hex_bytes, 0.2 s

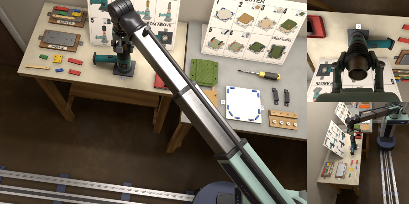R -64 899 634, 0 100 -1, -100 0 2, 57. Base. Camera 1860, 7 92 39, 100 -7 0

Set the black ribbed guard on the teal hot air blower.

7FF8047FA7E77FFDAF80C800800800
